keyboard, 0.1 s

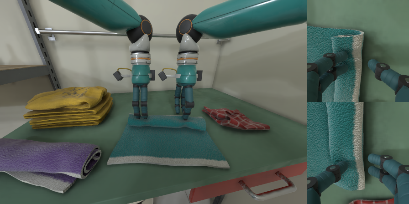R 99 170 301, 0 99 -15, 0 15 99, 33, tips 0 -25 145, 12 24 146, -12 25 146. L -36 170 307, 1 99 -15, 3 15 99, 33, tips 0 25 145, 12 -25 147, -12 -24 147. Base. Head 0 24. Camera 1070, 0 41 91, 100 0 0

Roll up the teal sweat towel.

R> f6 k2 L> f6 k2
